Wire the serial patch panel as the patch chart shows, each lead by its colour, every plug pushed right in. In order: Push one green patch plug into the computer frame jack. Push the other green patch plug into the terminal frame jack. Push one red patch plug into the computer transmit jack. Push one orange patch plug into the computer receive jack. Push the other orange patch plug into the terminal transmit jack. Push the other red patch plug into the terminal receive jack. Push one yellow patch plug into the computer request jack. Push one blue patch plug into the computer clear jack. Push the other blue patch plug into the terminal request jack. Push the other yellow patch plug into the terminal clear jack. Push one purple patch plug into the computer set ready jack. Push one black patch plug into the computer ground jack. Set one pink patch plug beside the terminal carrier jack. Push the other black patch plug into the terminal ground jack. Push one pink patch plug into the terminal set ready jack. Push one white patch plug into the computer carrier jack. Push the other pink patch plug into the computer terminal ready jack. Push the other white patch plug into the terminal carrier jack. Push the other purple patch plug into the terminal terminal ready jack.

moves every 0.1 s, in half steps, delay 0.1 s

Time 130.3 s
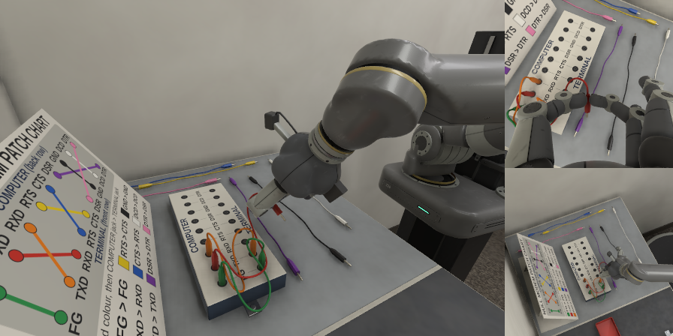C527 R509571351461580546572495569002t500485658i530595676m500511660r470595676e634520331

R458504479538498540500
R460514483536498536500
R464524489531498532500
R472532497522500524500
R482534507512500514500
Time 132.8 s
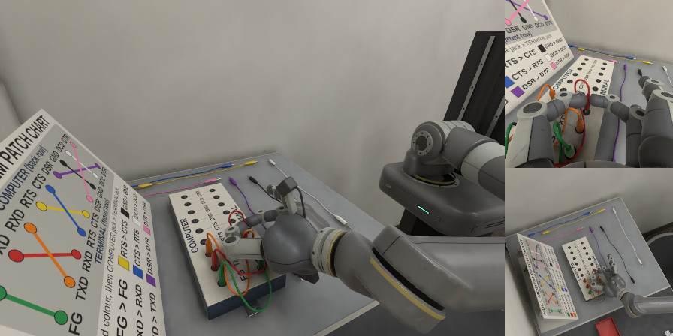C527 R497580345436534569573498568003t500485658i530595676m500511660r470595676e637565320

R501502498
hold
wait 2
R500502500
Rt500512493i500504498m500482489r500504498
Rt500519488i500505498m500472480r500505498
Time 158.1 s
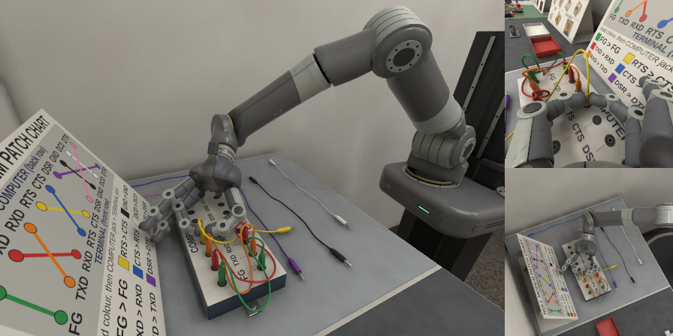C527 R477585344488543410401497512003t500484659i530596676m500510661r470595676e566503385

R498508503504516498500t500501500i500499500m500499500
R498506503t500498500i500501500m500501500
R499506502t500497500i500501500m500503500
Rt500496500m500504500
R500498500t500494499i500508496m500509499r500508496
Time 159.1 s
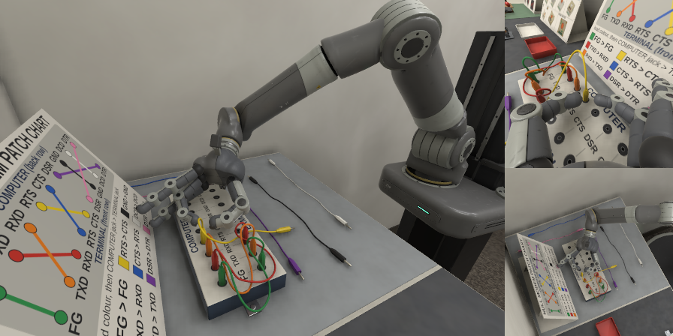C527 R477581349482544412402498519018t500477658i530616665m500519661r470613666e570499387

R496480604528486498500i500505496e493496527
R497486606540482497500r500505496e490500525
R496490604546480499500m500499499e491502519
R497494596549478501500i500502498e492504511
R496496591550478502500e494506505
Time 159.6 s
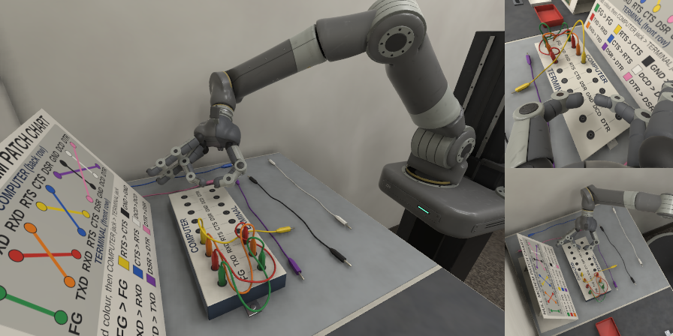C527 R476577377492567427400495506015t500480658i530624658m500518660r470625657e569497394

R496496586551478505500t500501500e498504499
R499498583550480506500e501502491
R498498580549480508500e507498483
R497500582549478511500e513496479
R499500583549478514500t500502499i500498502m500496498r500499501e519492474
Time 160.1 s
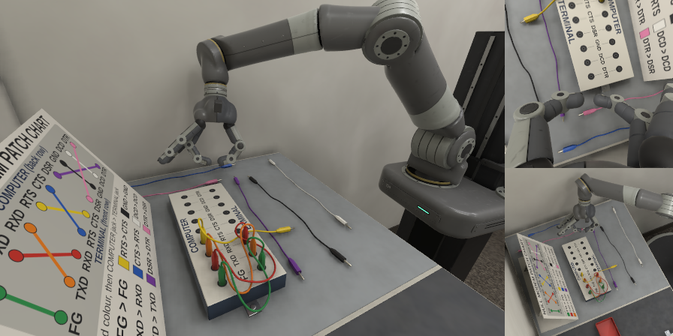C527 R476576403499593464402492484014t500480658i530625657m500518660r470625657e568498394

R500500584548480515500t500499500i500500499m500499500r500500499e524488470
R500500589547480517500t500503499i500497502m500495498r500499501e528486468
R499504593547480520500t500500501i500501499m500501501r500501499
R503508598546480521500r500504496
R505510595542482521500m500501501r500502498
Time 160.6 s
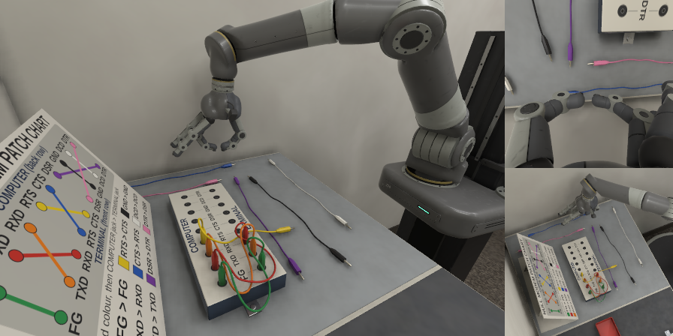C527 R476577429487599506408490462010t500481657i530623658m500515659r470622659e575494387

R506520566531488515500m500501501r500502498
R506528532522492511500r500503497
R503520510
hold
hold
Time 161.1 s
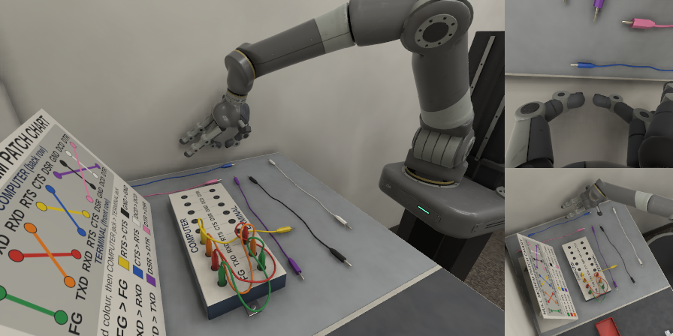C527 R477582445473592527414490450012t500481658i530625657m500516660r470622659e580492383

R501500498
R501502498502498501500
R500518503502494501500
R502538504500492500500
R502552504500492500500e486510502
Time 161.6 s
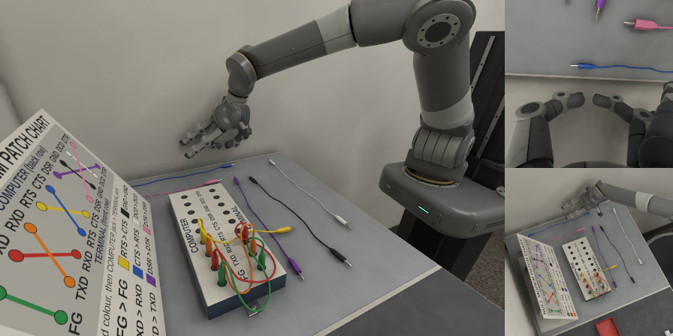C527 R477583444472592528415490448012t500481658i530625657m500516660r470622659e581492383

R502558501500492500500e483514500
R500546500
R502526501500500500500
R511512485500514500500
R518504471500528500500
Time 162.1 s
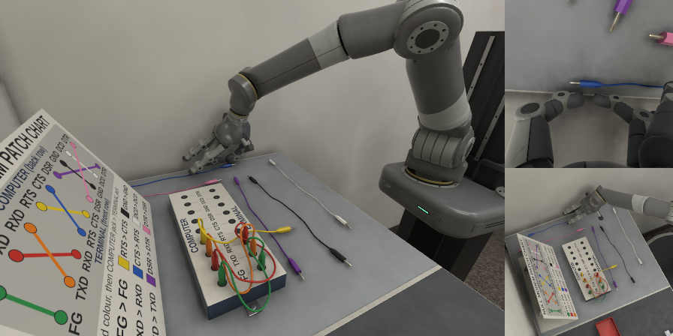C527 R477596445471592526418490444012t500481658i530625657m500516660r470622659e577494383

R521500464500536500500
R523500465500540500500
R524500463500540500500
R525502462501540498500
R523502465501536498500e503540448
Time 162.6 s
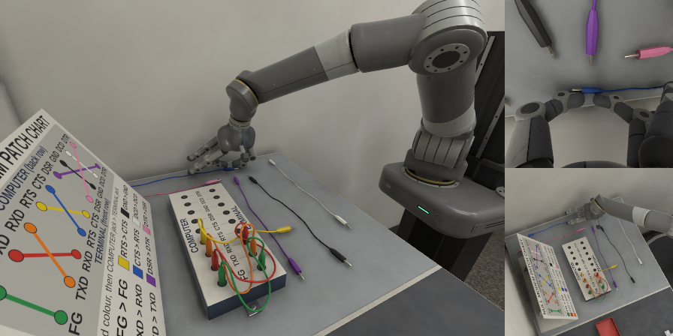C527 R483596436481592534404489475012t500481658i530625657m500517660r470622659e579501369

R518498469500532500500
R515484469500520500500
R514468471501508498500
R516466465498514499500
R517472460494530498500t500499500m500501500
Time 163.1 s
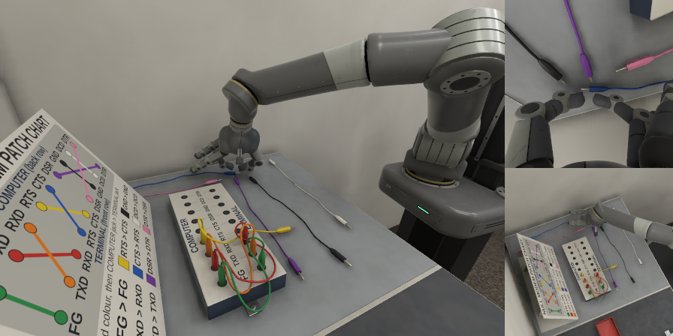C527 R489593427490592538401489498012t500481658i530625657m500517660r470622659e583506359

R512482467491542499500
R507490480492550501500m500502500
R507494488492552501500t500499500m500501500e468530499
R507494488490552500500t500498500m500501500
R504494488490554503500m500501500
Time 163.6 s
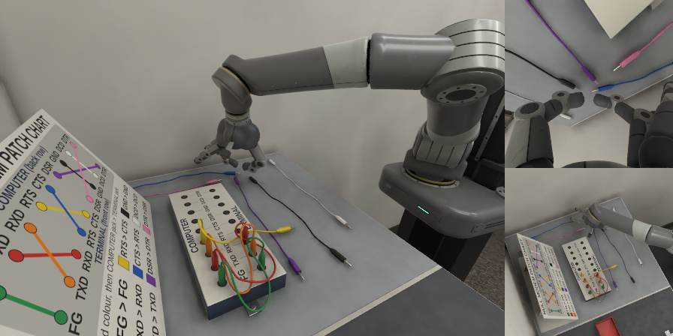C527 R493588419503594533408490538014t500480658i530625657m500518660r470622659e580511357

R505494489492554504500
R505494489492552504500m500501500
R505494489492552507500t500499500m500502500
R504492491492552507500m500501500e486516499
R505492489492552507500t500498500m500502500
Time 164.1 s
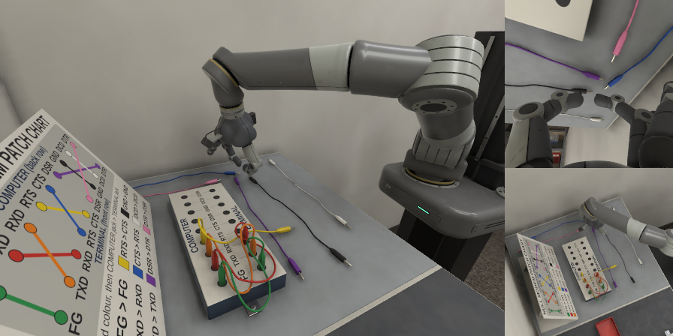C527 R494586415513597521440490580017t500479658i530625657m500519660r470622659e575515359

R501492496494552508500m500501500
R498492503497552508500t500498500
R494494508497552508500m500501500
R493496512497552508500
R494496515499550509500t500499500m500501500e484528498
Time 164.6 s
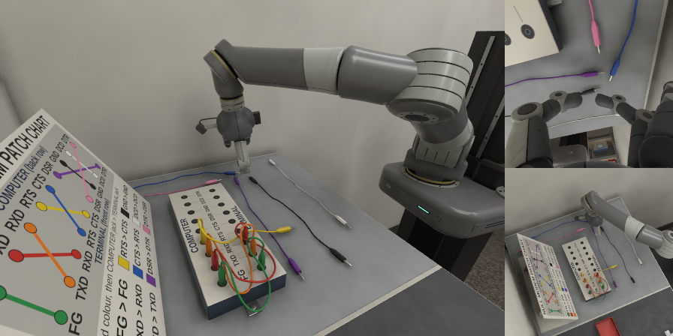C527 R494584414513598511483491598020t500477658i530625657m500521660r470622659e571519359

R494498515500550510500t500498500m500502500
R492500514500552510500
R493498517501552508500
R493498517503552510500
R491500519503548510500
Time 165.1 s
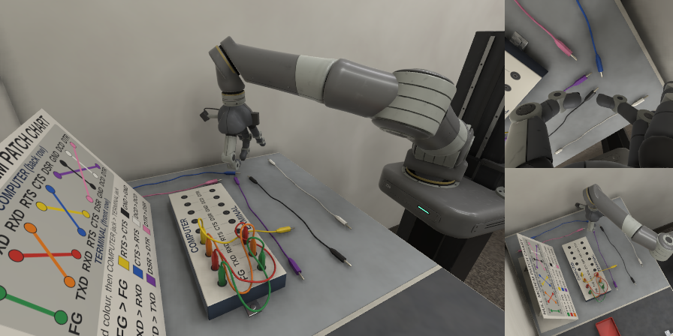C527 R492583418508600505534493594024t500475658i530625657m500523660r470622659e566527359

R488500526504534505500
R485500531502518501500
R490500520
R498500506499502502500
hold
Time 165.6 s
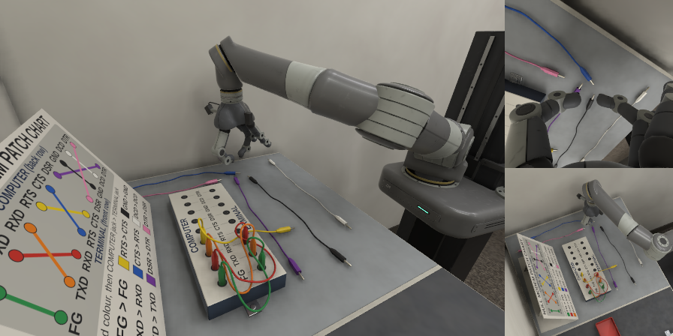C527 R489583425505600505563493577024t500475658i530625657m500523660r470622659e562532361

hold
R492482501502494501500e495498506
R483472503500490500500e494490515
R484494505500488500500e492494514
R486522505500488500500
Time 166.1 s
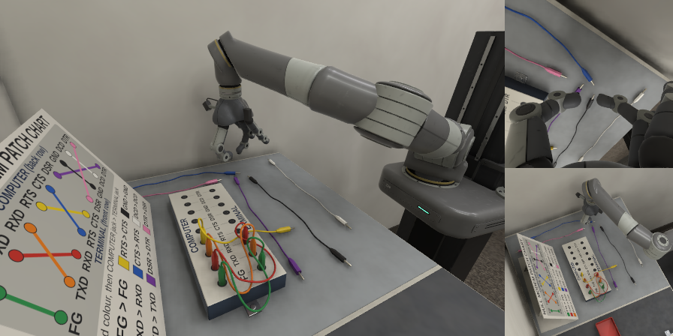C527 R487580425504600505560494579024t500475658i530625657m500523660r470622659e561531363

R492522501
hold
hold
R495518504500508500500t500498500m500502499
R490540507500514500500t500497500
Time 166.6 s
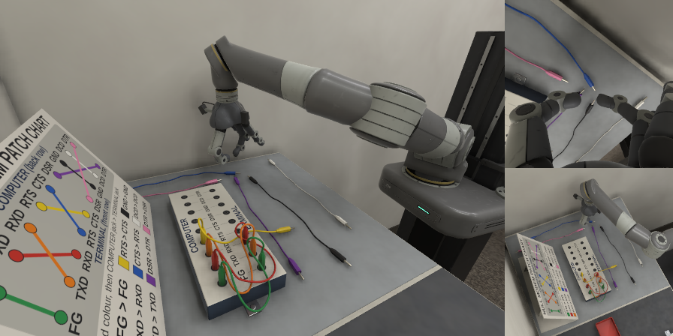C527 R485583426503600505556494582024t500475658i530625657m500523660r470622659e560532363

R489558509500514500500m500502500
R490562507500510500500
R494548505500506500500
R498528503
R502512501
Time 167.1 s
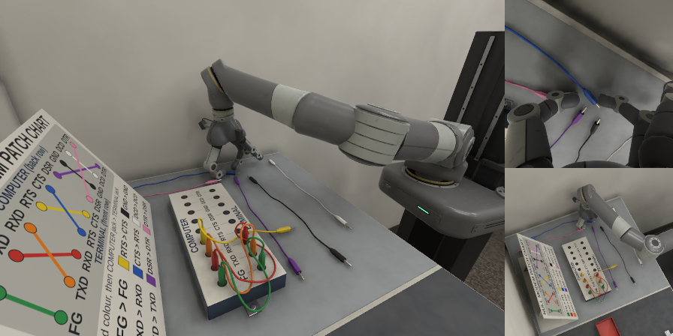C527 R483597428505600505565493576029t500473658i530625657m500525660r470622659e556542364

hold
hold
Rt500505501m500496500r500503498
Rm500495500
Rt500505501m500495500
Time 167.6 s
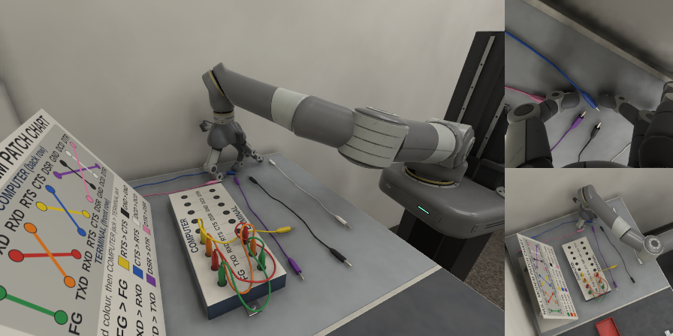C527 R483598428504600504565494576028t500473657i530625657m500525660r470623659e556543363

Rm500495500
Rt500503500m500495500
Rm500495500
Rt500498500m500495500
Rm500495500
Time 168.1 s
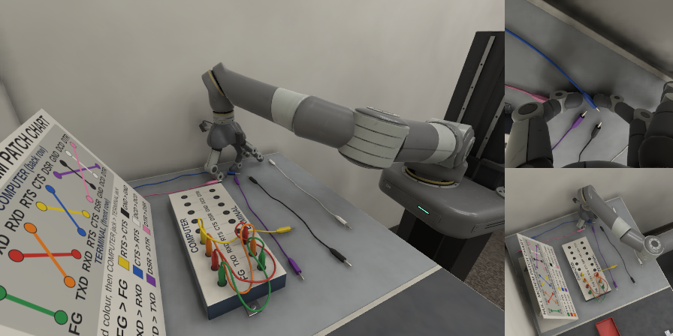C527 R483598427504600504565494576016t500478658i530625657m500517660r470625657e556543363

Rm500495500
Rm500498500
Rt500502500i500498501m500497498r500499501
Rt500503499i500494505m500497497r500494505
Rt500505500i500493506m500496498r500493506
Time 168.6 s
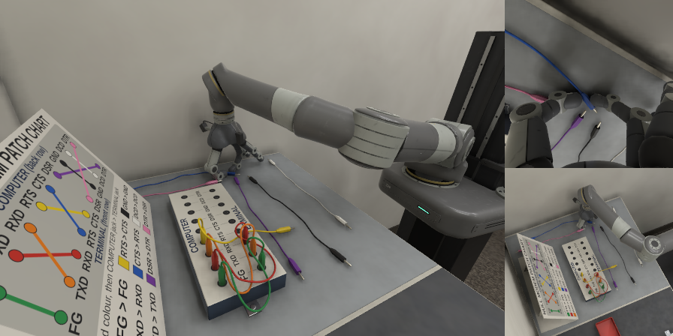C527 R483598428504600505565494576012t500477657i530624657m500512660r470625657e556543363

Ri500494505r500492506
Ri500493505m500497499r500493506
Rt500504499i500492506m500495498r500492506
Rt500504499i500492505m500494498r500492505
Rt500505498i500492505m500493497r500493504
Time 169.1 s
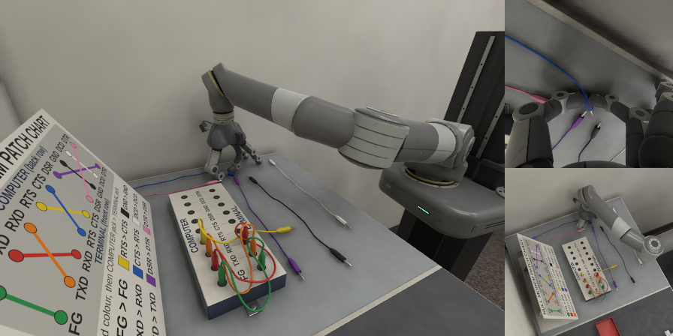C527 R483598428504600505565494576006t500480657i530614665m500510659r470615665e556543363

Ri500492505m500493497r500493504
Rt500506498i500492505m500492496r500492505
Ri500492505m500491495r500492505
Rt500506498i500492505r500492505
Ri500492505r500492505
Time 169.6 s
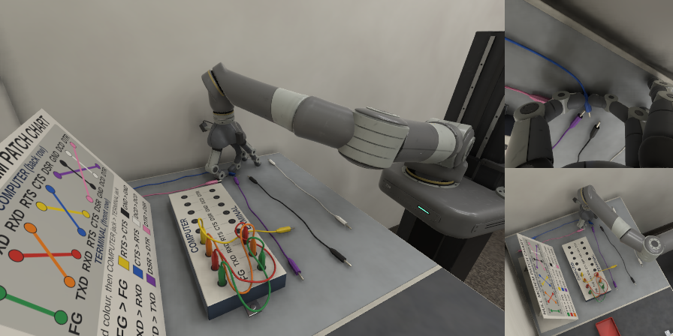C527 R483598428505600505565493576004t500482657i530607670m500509659r470607670e556543363

hold
hold
R498494496t500508496i500495503m500486492r500495503
R501482498i500496502r500496502
R512458501t500509496m500485491e508476499
